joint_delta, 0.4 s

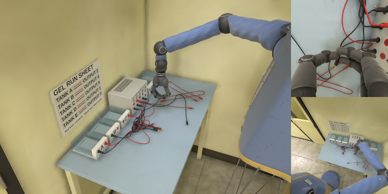R joints 79 51 -98 94 -73 -9 131, 757 -380 95, 1 0 -100, 100 3 1, 0, tips 0 -11 159, 15 1 158, -15 11 161. Torso joints 905. Base. Camera 136 843 1016, 43 -71 -55, -86 -51 -2

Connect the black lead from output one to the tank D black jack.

R526445470548497500603500t500506496i500498499m500493497 T502 B500500500
